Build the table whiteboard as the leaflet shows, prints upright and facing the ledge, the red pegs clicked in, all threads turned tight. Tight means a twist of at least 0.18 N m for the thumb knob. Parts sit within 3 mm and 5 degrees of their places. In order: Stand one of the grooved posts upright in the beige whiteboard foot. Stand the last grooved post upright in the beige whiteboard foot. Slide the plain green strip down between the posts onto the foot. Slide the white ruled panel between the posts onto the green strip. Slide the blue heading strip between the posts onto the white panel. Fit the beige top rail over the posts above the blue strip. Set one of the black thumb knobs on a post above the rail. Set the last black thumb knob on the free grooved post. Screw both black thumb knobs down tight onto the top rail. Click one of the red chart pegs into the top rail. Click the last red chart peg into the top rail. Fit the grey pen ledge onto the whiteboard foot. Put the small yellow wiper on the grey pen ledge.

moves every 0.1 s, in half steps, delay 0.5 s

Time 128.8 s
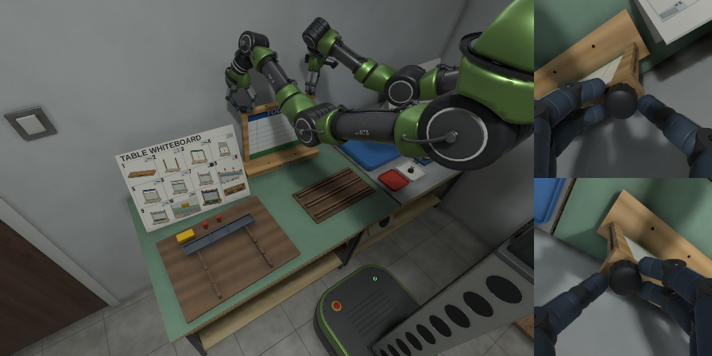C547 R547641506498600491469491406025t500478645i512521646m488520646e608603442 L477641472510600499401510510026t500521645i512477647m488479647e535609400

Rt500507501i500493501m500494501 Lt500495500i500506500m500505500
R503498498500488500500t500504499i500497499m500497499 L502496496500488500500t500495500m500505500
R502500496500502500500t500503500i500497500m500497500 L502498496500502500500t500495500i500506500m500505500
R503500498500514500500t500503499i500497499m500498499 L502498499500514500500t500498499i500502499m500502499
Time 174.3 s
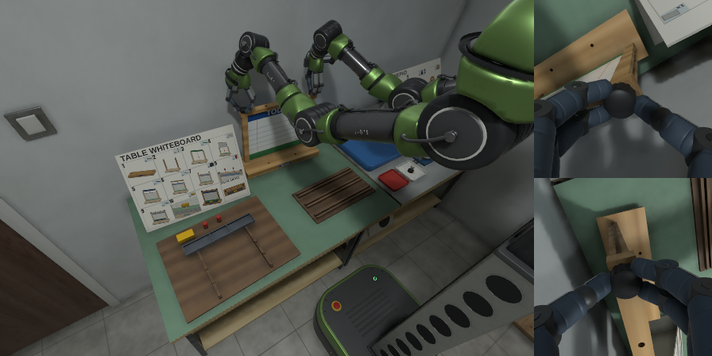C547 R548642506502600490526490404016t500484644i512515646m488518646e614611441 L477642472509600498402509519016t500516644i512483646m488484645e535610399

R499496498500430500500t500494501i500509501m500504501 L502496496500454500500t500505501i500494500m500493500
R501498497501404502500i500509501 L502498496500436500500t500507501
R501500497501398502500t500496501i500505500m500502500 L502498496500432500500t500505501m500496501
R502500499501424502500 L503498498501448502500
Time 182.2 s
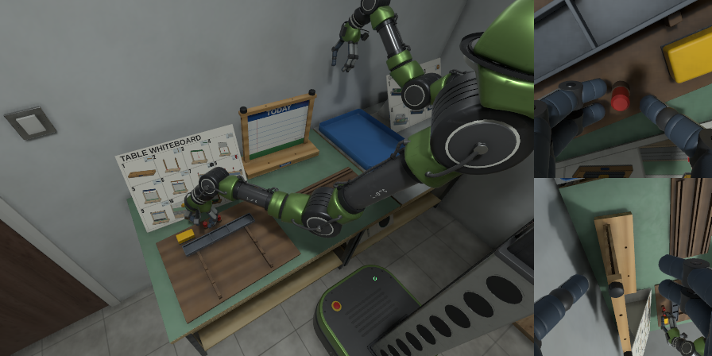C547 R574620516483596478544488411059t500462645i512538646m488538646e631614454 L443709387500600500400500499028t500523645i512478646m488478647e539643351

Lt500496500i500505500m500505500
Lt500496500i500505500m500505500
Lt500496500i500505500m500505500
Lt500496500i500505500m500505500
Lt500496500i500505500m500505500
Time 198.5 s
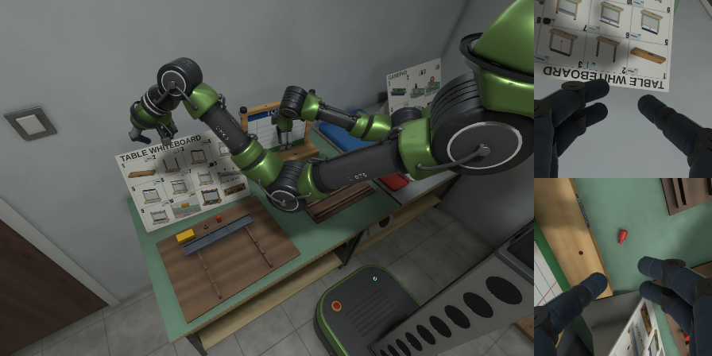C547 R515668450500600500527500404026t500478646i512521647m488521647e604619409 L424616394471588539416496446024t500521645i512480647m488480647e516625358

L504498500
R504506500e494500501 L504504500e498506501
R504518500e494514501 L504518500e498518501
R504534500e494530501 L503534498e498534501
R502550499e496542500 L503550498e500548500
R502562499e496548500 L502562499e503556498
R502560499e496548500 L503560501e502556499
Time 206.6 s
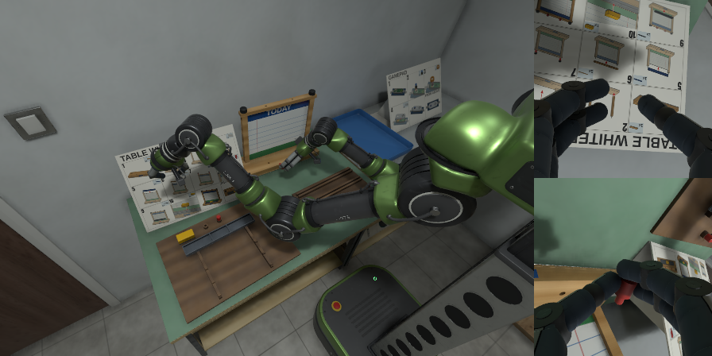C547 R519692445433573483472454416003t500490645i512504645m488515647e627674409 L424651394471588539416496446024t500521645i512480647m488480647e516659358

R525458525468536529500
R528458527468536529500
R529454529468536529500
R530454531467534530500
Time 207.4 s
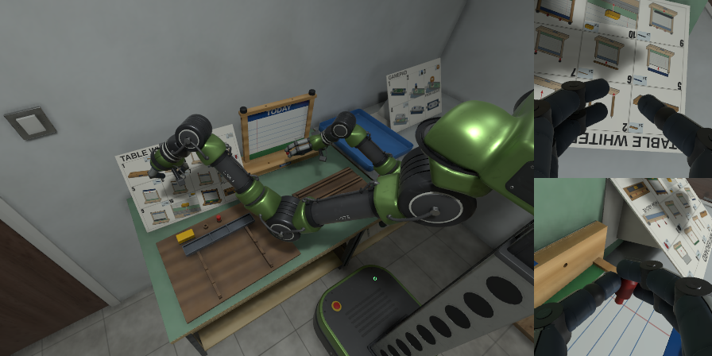C547 R525679452409542496464419454003t500490645i512504645m488515647e638679409 L424651394471588539416496446024t500521645i512480647m488480647e516659358

R541448545468534531500t500504499m500490496
R544448548468534531500
R545446550467534530500
R545448555467534530500
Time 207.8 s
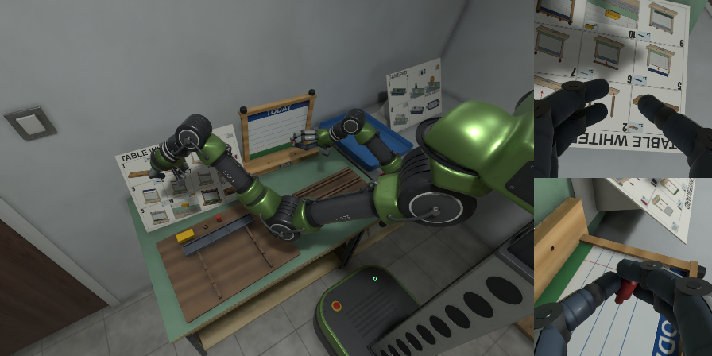C547 R530671458404527508472407477003t500490645i512504645m488515647e643681409 L424651394471588539416496446024t500521645i512480647m488480647e516659358

R547446558468532531500
R546446561466532532500
R547446565466532532500
R546446568466532532500
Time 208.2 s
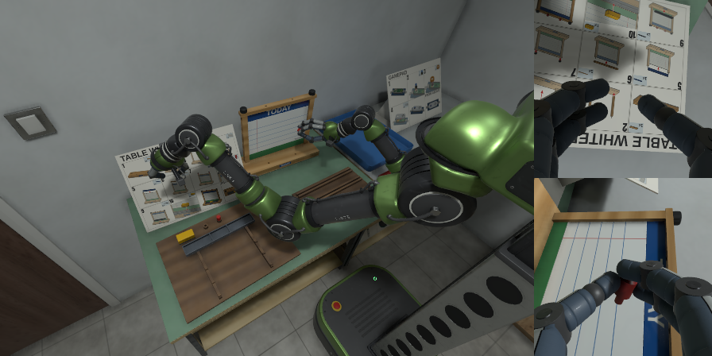C547 R536662466404513524487401500003t500489646i512504645m488515647e647683409 L424651394471588539416496446024t500521645i512480647m488480647e516659358

R547448570466530532500
R546448572466530532500
R549450576466528532500
R547450577464528534500
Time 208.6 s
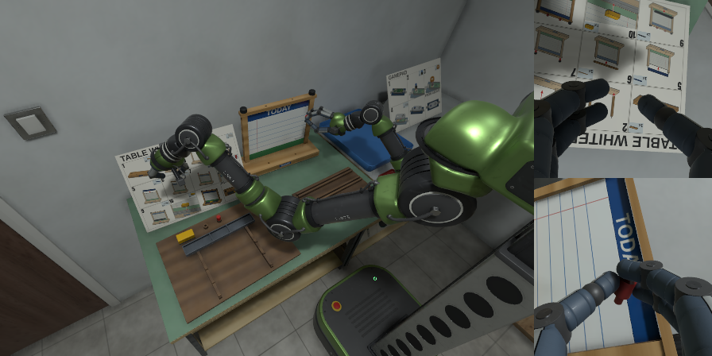C547 R543654475409503541506402520003t500489646i512504645m488514647e650683410 L424651394471588539416496446024t500521645i512480647m488480647e516659358

R545452578464526534500
R543454579464526534500
R543456579462524535500
R542458577461522533500
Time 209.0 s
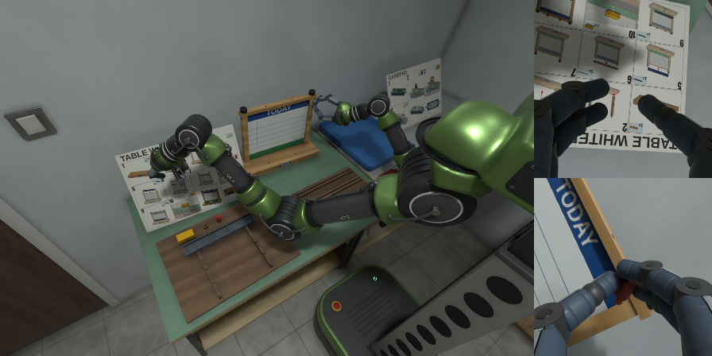C547 R551645488417497556528411536003t500489646i512504645m488514647e651683413 L424651394471588539416496446024t500521645i512480647m488480647e516659358

R539462572465520531500
R532468560471516525500
R524476544477512521500
R516486526487508513500
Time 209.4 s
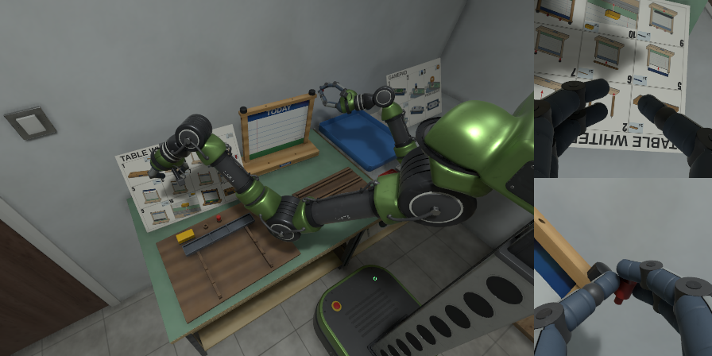C547 R558637501428495569550427547003t500489646i512504645m488514647e650681419 L424651394471588539416496446024t500521645i512480647m488480647e516659358

R509492511
hold
hold
hold
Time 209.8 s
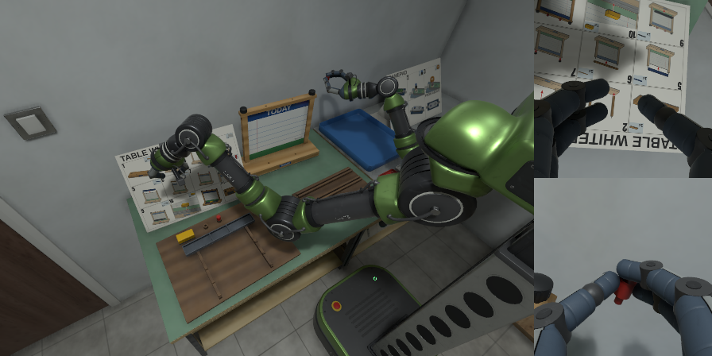C547 R564631514437499578567448553003t500489646i512504645m488514647e649678425 L424651394471588539416496446024t500521645i512480647m488480647e516659358

B500503500
B500512500
B500525499
L497502495 B500538499
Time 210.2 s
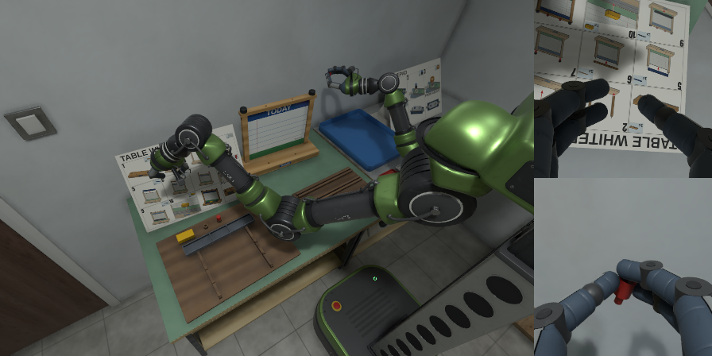C547 R566629517440500580572455554003t500489646i512504645m488514647e649677427 L424651394471588539416496446024t500521645i512480647m488480647e516659358

B500548499
B500555499
B500559499
B500559499
B500555499
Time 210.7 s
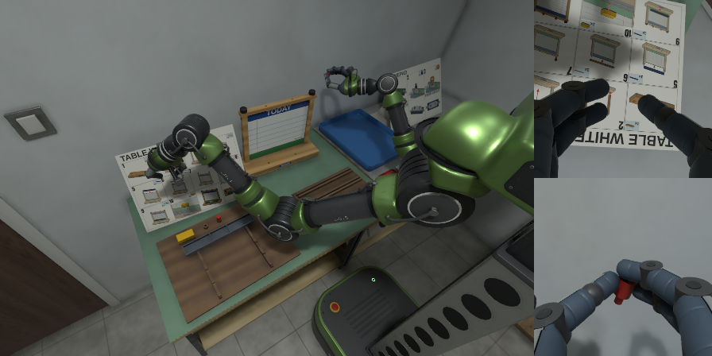C547 R563629516440500580572456554003t500489646i512504645m488514647e645677425 L422650393471588538416495446024t500521645i512480647m488480647e512659355

B500548499
B500539499
B500528499
B500515500
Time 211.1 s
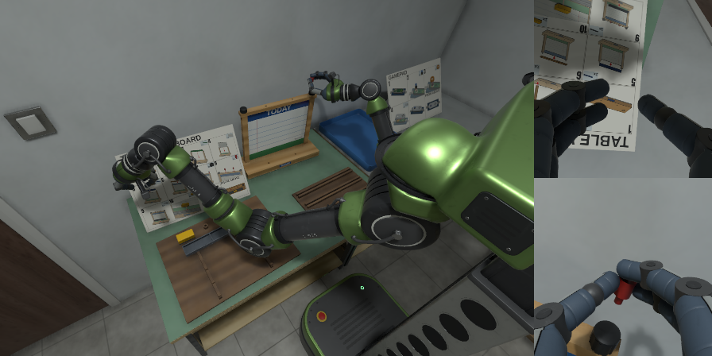C547 R543629503441500580572455553003t500489646i512504645m488514647e626677413 L402651381472588539416496447024t500521645i512480647m488480647e493659344

hold
hold
hold
hold
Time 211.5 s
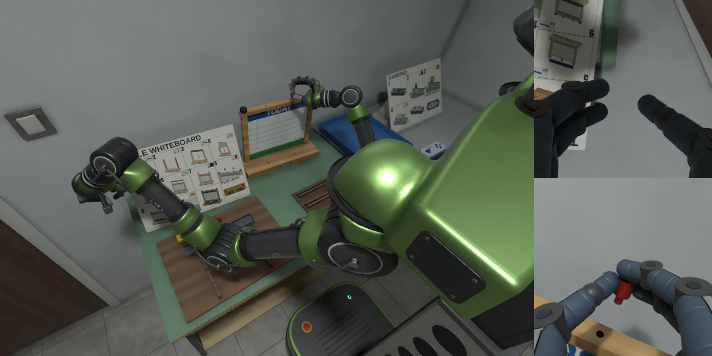C547 R526629493441500581572455553003t500489646i512504645m488514647e609677403 L383652371472588539415496447024t500521645i512480647m488480647e475659334

hold
hold
hold
hold
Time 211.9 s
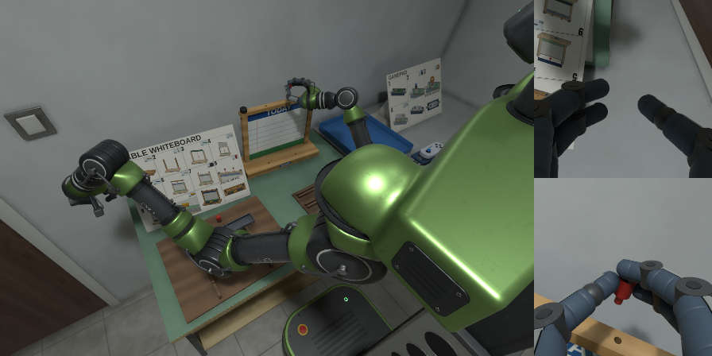C547 R523629491441500581572455553003t500489646i512504645m488514647e605677401 L381651369472588539415496447024t500521645i512480647m488480647e472660332

R507500500 L506496501i500499500m500499500
R511508503498500501500 L515494509502504499500t500509500i500491500m500491500
R517518504498500504500 L529492520503510498500t500517500i500482500m500483500
R521532508494500506500 L553488540507520496500t500523500i500477500m500477500
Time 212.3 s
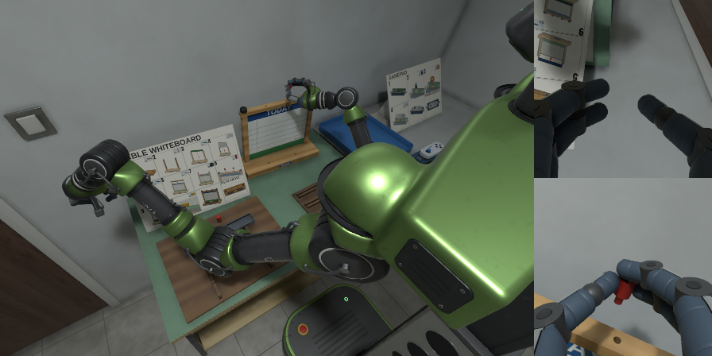C547 R523629491441500581572455553003t500489646i512504645m488514647e605677401 L381651369472588539415496447024t500521645i512480647m488480647e472659332

R525542510494502506500 L574484558510526494500
R521538508 L592480573515534493500
R515530505 L602478581515536491500t500503500
L605476583515538491500
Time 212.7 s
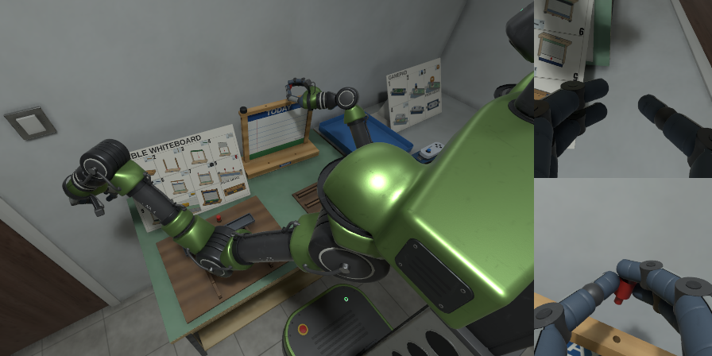C547 R523630491441500581572455553003t500489646i512504645m488514647e605677401 L381651370472588539415496447028t500523646i512478647m488478647e472659332

L604476584515538491500
L604476584515540491500
L604476584515540491500
L606476585516540492500
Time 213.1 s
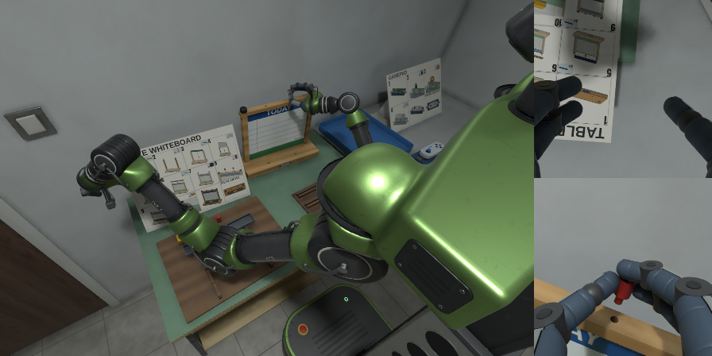C547 R526636493441501581573459554003t500489646i512504645m488514647e609679398 L391649378480586547409501459071t500545646i512457647m488457647e475661334

L605478583516538492500
L606478585515538491500
L604476584515538491500
L602476585515540491500
